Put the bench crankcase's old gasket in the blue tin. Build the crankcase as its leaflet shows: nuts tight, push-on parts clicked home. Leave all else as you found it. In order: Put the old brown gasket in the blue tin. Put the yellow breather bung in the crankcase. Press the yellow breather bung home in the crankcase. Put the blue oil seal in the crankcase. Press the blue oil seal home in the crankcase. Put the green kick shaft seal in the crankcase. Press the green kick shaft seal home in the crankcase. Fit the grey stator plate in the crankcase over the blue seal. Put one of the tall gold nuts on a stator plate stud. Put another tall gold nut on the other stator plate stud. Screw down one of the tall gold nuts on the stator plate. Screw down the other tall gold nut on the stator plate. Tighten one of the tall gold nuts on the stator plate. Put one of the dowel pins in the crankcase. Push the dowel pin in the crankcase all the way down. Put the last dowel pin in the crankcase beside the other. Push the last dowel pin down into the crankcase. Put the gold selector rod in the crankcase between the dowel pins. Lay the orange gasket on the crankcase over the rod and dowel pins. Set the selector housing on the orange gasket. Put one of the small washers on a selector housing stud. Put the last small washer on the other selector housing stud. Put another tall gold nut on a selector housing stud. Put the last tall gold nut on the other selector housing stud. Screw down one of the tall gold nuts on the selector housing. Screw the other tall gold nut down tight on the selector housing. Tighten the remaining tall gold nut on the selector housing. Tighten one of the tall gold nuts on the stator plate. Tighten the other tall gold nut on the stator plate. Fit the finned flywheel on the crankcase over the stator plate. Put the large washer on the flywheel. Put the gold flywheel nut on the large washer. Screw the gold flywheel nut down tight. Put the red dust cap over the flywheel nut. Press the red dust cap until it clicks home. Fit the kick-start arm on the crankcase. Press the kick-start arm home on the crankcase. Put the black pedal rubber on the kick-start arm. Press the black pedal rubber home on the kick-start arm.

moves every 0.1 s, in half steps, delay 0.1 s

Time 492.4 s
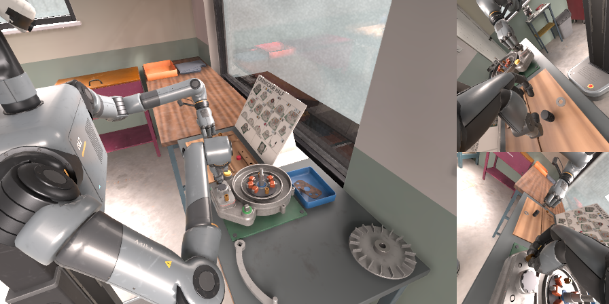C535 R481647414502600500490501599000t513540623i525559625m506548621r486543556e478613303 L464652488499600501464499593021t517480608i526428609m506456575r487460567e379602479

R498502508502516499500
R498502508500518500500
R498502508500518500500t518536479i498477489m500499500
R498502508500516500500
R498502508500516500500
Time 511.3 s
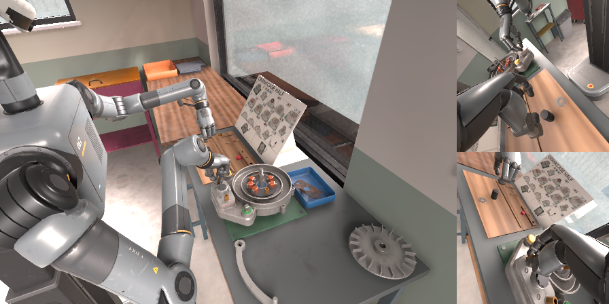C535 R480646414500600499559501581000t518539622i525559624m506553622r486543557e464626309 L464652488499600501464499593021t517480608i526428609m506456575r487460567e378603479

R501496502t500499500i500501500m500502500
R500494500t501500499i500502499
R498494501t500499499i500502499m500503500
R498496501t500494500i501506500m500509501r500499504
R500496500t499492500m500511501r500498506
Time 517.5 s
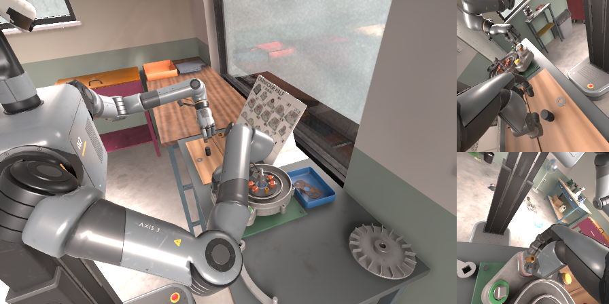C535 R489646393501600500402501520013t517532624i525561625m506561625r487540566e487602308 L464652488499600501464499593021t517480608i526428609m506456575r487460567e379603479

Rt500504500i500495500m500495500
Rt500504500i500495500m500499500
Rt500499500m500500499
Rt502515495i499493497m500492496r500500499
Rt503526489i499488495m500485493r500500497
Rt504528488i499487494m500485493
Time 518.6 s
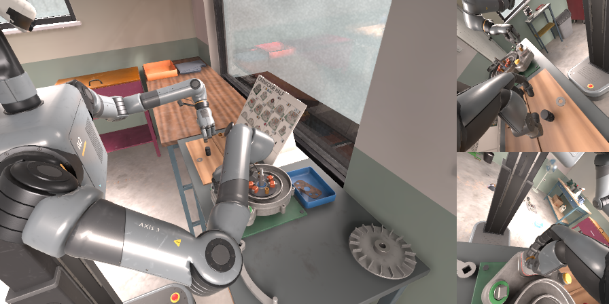C535 R489646393500600500402500520003t517537623i524556624m506557624r487540560e487602308 L464652488499600501464499593021t517480608i526428609m506456575r487460567e379603479

Rr500501497
hold
hold
R500498500499508498500t502526489r500501498
R500498500499518498500
R500500500500524500500
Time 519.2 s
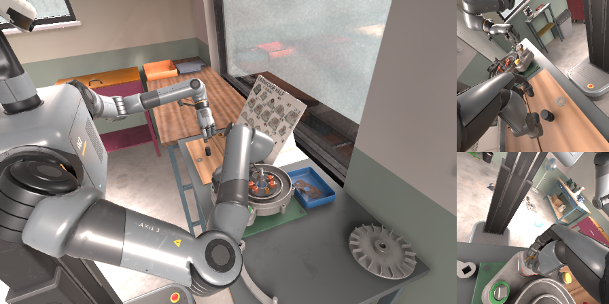C535 R489646393501600499403501524003t517537623i524556624m506557625r487542557e487602307 L464652489499600501464499593021t517480608i526428609m506456575r487460567e379603479

R500500500500524500500
R500500500500522500500
R500500500500522500500
R500500500500522500500
R500500500502522499500
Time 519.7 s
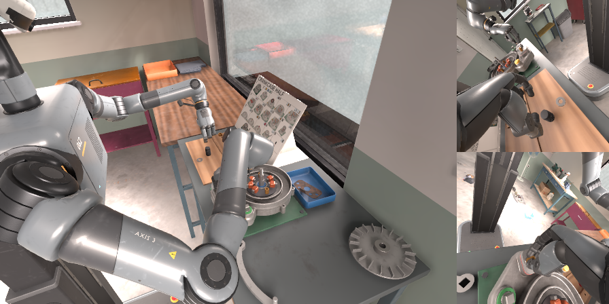C535 R489646393500600499411501545003t515537623i524555624m506558625r487542556e485604302 L464652488499600501464499593021t517480608i526428609m506456575r487460567e379603479

R500500500501524497500
R500500500499522498500t506525489r500501500
R501500502500522500500t507525489m500484492
R501500502500524500500t508527487i499488495
R501500502500524500500t509530485i499487494m500482490
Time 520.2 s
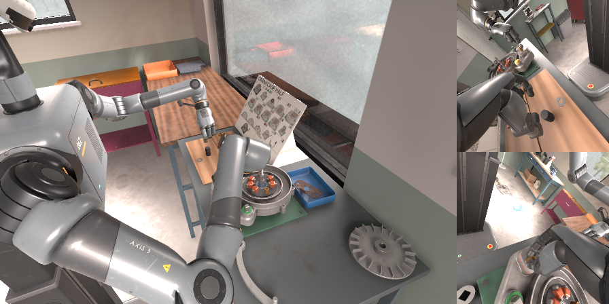C535 R489646393501600500422501563002t514538623i524555624m506558625r486543556e482606296 L464652488499600501464499593021t517480608i526428609m506456575r487460567e379603479

R501500502500522500500t509533482i499485493m500480489
R501500502497522499500t510535481i499485493m500479488
R501500502497524499500m500480488
R502500503499518498500t512534481
R502500503497512499500
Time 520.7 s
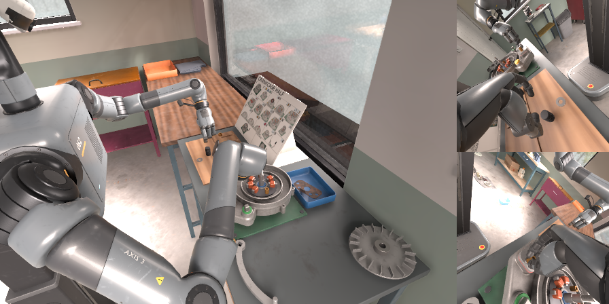C535 R488646393500600500436500577001t512539622i524553623m506558625r486543556e480607292 L464652488499600501464499593021t517480608i526428609m506456575r487460567e379603479

R502500503497510499500
R502500503497510499500
R502500503497508499500t513534481m500479488
R502500503496510498500
R502500503498516497500t514535481m500478487
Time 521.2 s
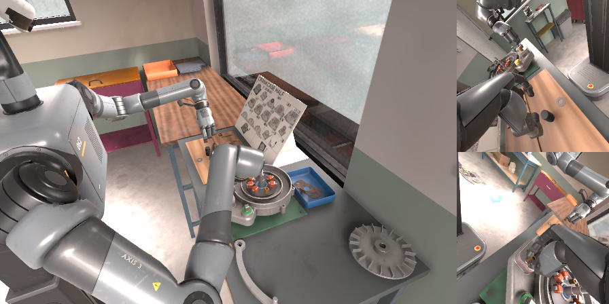C535 R488646393500600500443500582001t512539622i524553623m506558625r486543556e479608290 L464652488499600501464499593021t517480608i526428609m506456575r487460567e379603479

R502500503499520498500
hold
R504500502497504499500
hold
hold
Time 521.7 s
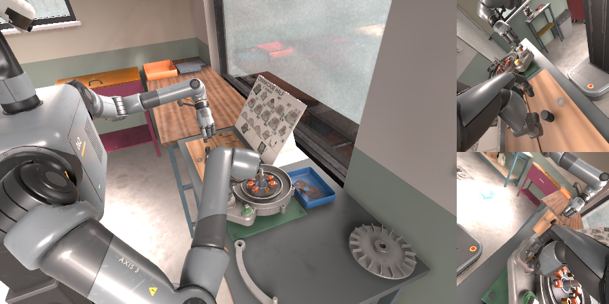C535 R488646393500600500451500587001t513538622i524553623m506558625r486543556e478608289 L464652488499600501464499593021t517480608i526428609m506456575r487460567e378602479

R504500502499510498500t515535481
R504500502499520498500
R503500501499524498500
R503500501499524498500
R503500501499524498500
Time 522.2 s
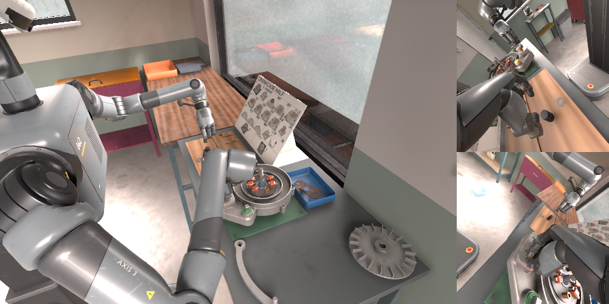C535 R488646393500600500463501593001t515538623i524554623m506558625r486543556e475610286 L464652488499600501464499593021t517480608i526428609m506456575r487460567e378603479

R503500501500524500500
R504500502500524500500
R506500501499524498500t507532482i499487494m500477486
R507500496497524499500t496524486i499482492m500481489
R504500491497524499500t495521487m500484491
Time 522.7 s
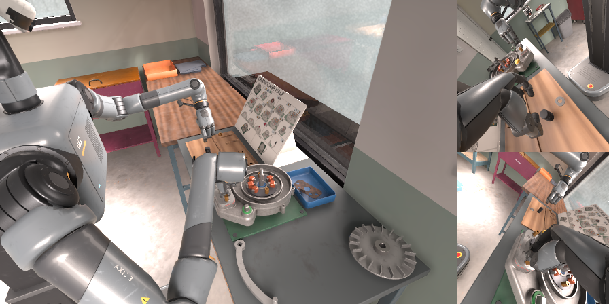C535 R488646395500600500484500599000t528551618i524557624m506551622r486543556e472612285 L464652489499600500464499593021t517480608i526428609m506456575r487460567e378603479

R503502486499524498500m500486492 L503496493
R503502486499524498500t496521487
R503502486497524499500i498477490m500485491 L501498494
R503502486498524501500
R503504486498524501500t497522487
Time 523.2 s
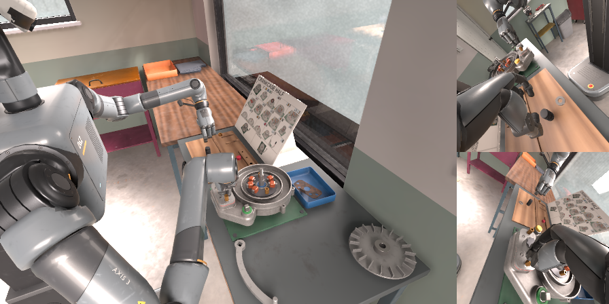C535 R488646395500600500506500600000t526551618i525559625m506552624r486543556e468616284 L464652489499600500464499593021t517480608i526428609m506456575r487460567e379603479

R503504486497524499500m500483490
R503504486497524499500m500483490
R503504486497524499500t497522486 L500498496
R503504486497524499500 L498498497
R502504487497522499500
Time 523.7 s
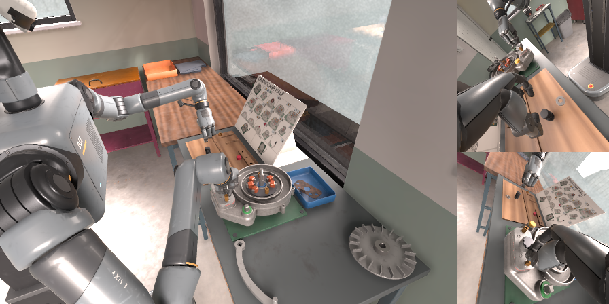C535 R488645395500600500528500596000t526551619i525559625m506554624r486543556e465619285 L464652489499600500464499593021t517480608i526428609m506456575r487460567e378603479

R502504487498514501500
R502504487498506501500
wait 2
Rt496519489i498479491m500484491r500500501
R502502487t493504497i499489495m500494495r500498504
Rt493484503i500502498m500506499r500498508
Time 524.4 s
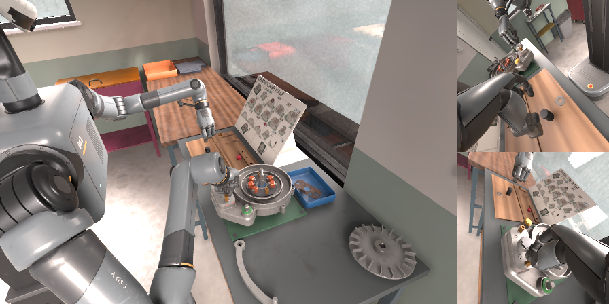C535 R488645395500600500536500593000t526551619i525559625m506554624r486543557e463620286 L464652489499600500464499593021t517480608i526428609m506456575r487460567e378603479

R502500487t492477505i501506499m500510500r500500507
Rm500511501r500500506
R505502490t490477505r500499504
R503500498t494489501m500502500
R499496503t498498500r500499501
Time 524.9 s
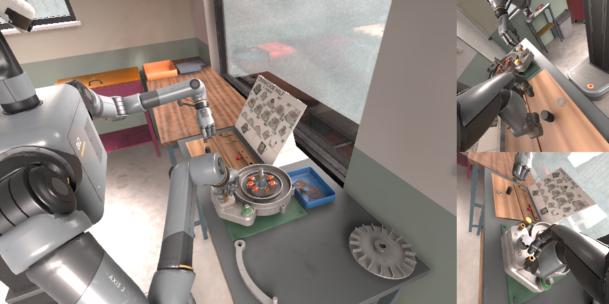C535 R488645393500600499536501593022t517527624i525565624m506567625r487541566e463620285 L465652488499600501465499594021t517480608i526428609m506456575r487460567e379603479

R498490504500496500500t500502500 L498500504
R498484501500492500500t501503500
R499482498t501502500
R499484498
R500488500 L502500499
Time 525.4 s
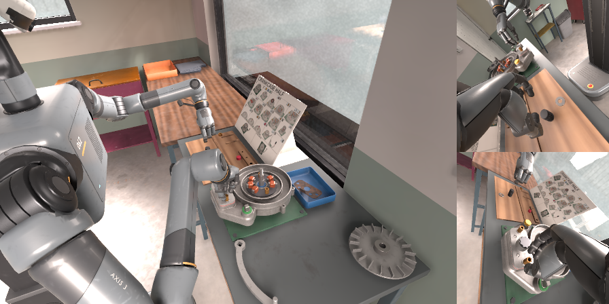C535 R488642393500600499533501594021t516528624i525565624m506566624r487540567e465619286 L464652489499600501465499593021t517480608i526428609m506456575r487460567e378602479

R502492499 L502500499
hold
hold
hold
R500500500500496500500
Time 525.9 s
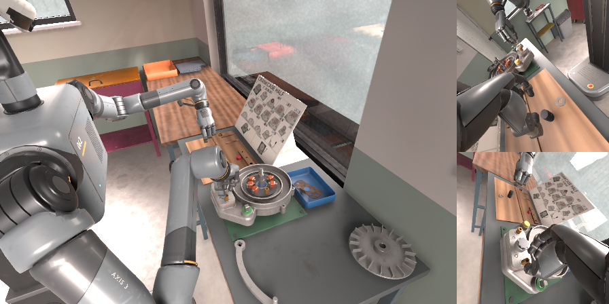C535 R488640393500600499533501594021t517528624i525565624m506566624r487540567e466619286 L464652488499600501464499593021t517480608i526428609m506456575r487460567e378602479

R500500500500490500500
R500500500500484500500
R500500500500480500500
R502500499500474500500
R502502499500472500500
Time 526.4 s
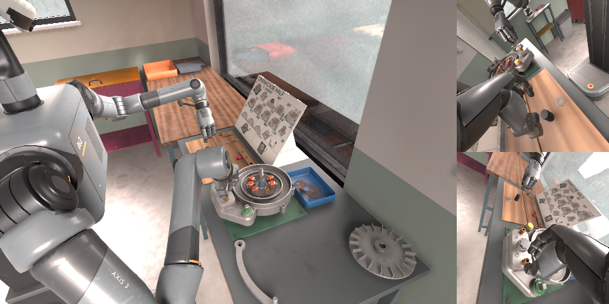C535 R488640393500600499516501599021t517528624i525565624m506566624r487540567e468616285 L464652488499600501464499593021t517480608i526428609m506456575r487460567e378603479

R500502500500470500500
R500500500500470500500
R502500499501470502500
R502502499501470502500
R503502501500472500500
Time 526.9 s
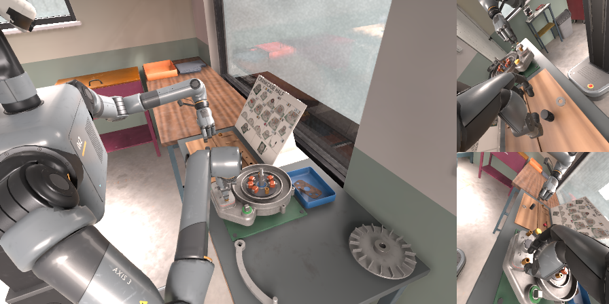C535 R489641393500600499488501599021t517528624i525565624m506566624r487540567e473611285 L464652488499600501464499593021t517480608i526428609m506456575r487460567e378603479

R500502500500472500500
R500502500500470500500
R500500500500470500500
R500500500498474501500
R500502500498476501500
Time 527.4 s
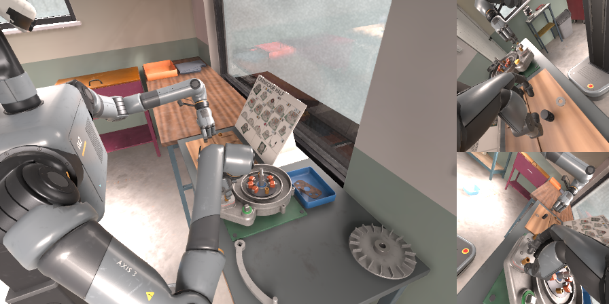C535 R489641393501600499461501592021t517528624i525565624m506566624r487540567e477608288 L464652488499600501464499593021t517480608i526428609m506456575r487460567e379603479

R500510500500482500500
R500518500500490500500
R500520500
R500518500
hold
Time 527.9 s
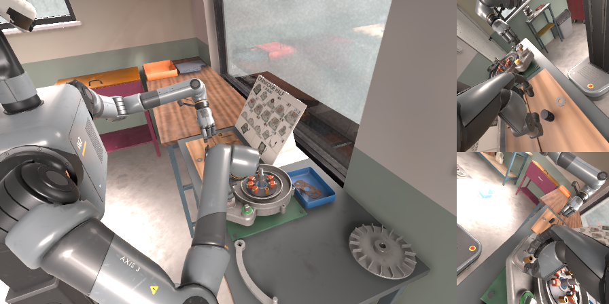C535 R489645393501600500453501588020t517528624i525565624m506565624r487540567e478608289 L464652488499600501464499593021t517480608i526428609m506456575r487460567e378602479

R501508497
R501508497498500501500m500501501
hold
Rt500503500i500498500m500499501
Rt500506500i500496501m500496501
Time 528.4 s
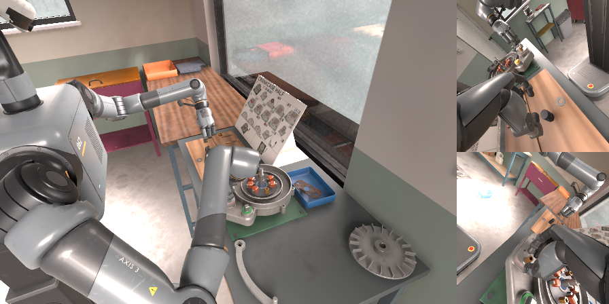C535 R489645393501600501453500588020t517528624i525565624m506565624r487540567e478609289 L464652488499600501464499593021t517480608i526428609m506456575r487460567e379603479

Ri500496500
Rt500505500i500495500m500495500
Rt500505500i499494500m500495500
Rt500505500i500499500m500495500
Rt500505500m500495500
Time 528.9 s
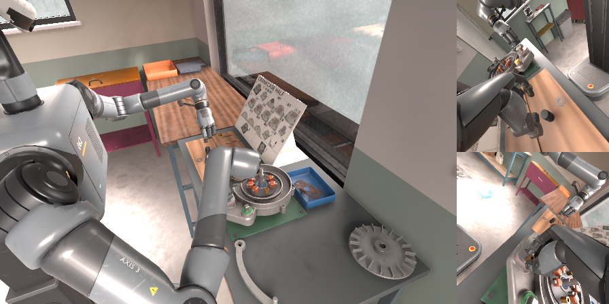C535 R489646393500600500453500588007t517536624i525560626m506558625r487540567e477609289 L464652489499600501464499593021t517480608i526428609m506456575r487460567e379603479

Rt501507498i499493498m500497499
Rt503521491i499486495m500492495r500500497
Rt504528487i499482494m500488493
Rm500488493r500500497
Rt504528487i499482493m500486493r500500497
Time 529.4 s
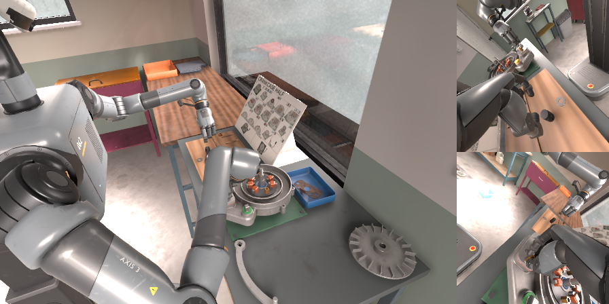C535 R489646393500600499453501588002t516538623i524558625m506556624r487540564e477609289 L464652488499600501464499593021t517480608i526428609m506456575r487460567e379603479

Rt505531484i498481492m500485492r500500497
Rt506535481i498479491m500483490r500500497
Rt507536480i498478490m500482490r500500497
hold
Rr500501497
hold
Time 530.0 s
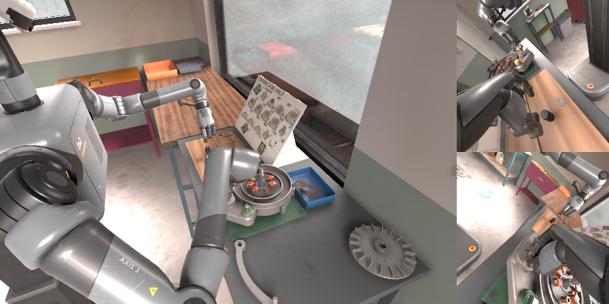C535 R489646393500600500453500588001t516539623i524558625m506556624r487540559e477609289 L464652488499600501464499593021t517480608i526428609m506456575r487460567e379602479

hold
R501500502500510500500m500482489r500501499
R501500502500520500500
R501500502500524500500
R501500502499524498500
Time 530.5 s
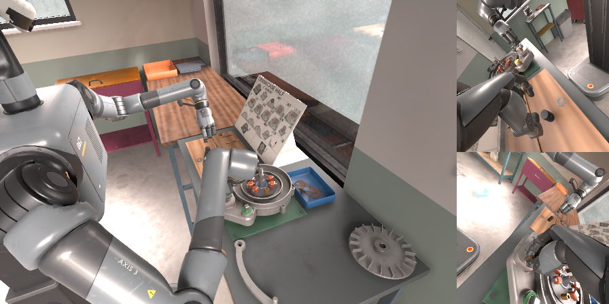C535 R488646393500600500461500592002t515539623i524557625m506556624r487542557e476610287 L464652488499600501464499593021t517480608i526428609m506456575r487460567e379603479

R503500501499524498500
R503500501500524500500
R503500501500524500500
R503500501498524501500
R506500501498524501500t512537480i498480491m500481489r500501499
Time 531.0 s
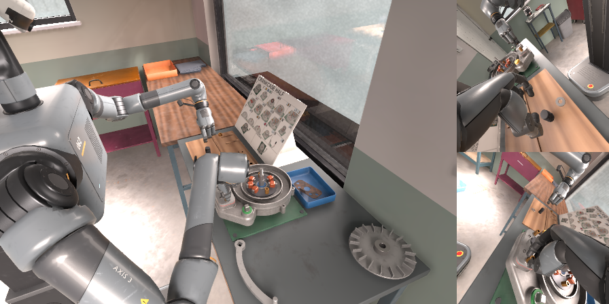C535 R488646393500600500482500598002t513538623i524557625m506557625r487542557e472612285 L464652488499600501464499593021t517480608i526428609m506456575r487460567e378603479

R504500500499524498500
R504500500499524498500
R504500500500522500500
R503500501500514500500
Rt513534482m500490494
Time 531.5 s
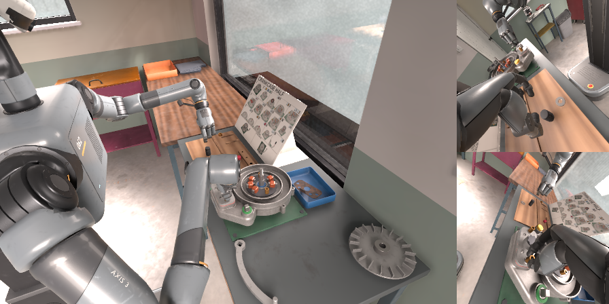C535 R488646393500600500502500600000t513539623i525558625m506547620r486543556e469615284 L464652488499600501464499593021t517480608i526428609m506456575r487460567e379602479

R501500502m500494496
Rt513536480i498477489m500493495
R501500502500502500500
R501500502500510500500m500493496
R501500502499520498500
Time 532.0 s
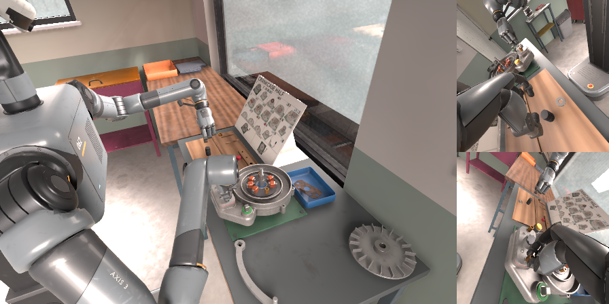C535 R488646393500600500504500600000t515539623i525559625m506547620r486543556e468615284 L464652488499600501464499593021t517480608i526428609m506456575r487460567e379603479

R501500502499524498500
R502500503500524500500
R501500502500524500500
R501500502500524500500
R500500504500524500500
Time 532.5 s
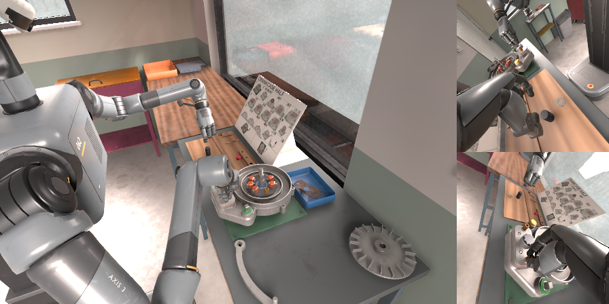C535 R488646393500600500525500597000t514539623i525559625m506546620r486543556e464619284 L464652488499600501464499593021t517480608i526428609m506456575r487460567e379603479

R500500504499524498500
R502500503499524498500
R502500503500524500500
R502502503500524500500
R502502503500522500500
